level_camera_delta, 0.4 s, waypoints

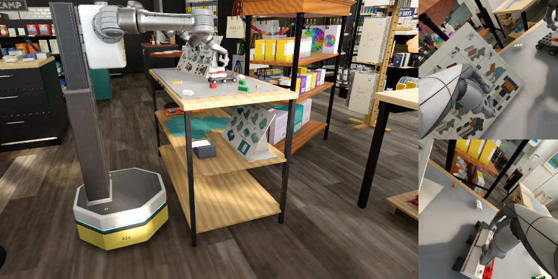R 63 218 1702, 0 100 2, 94 -1 33, 25, tips 15 21 123, 17 77 124, 7 49 68, -11 46 61. L -106 177 1950, 0 100 0, -94 0 -33, 5, tips 17 -35 122, 18 -66 124, 7 -47 80, -11 -43 72. Base. Camera 1167, -1 38 92, 100 2 0

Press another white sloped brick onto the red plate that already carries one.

R500505500500500500485t501511498i502489496m500500500r500499500 L500500500500500500501t500500501i500500500m500500500r500500500 B500500500
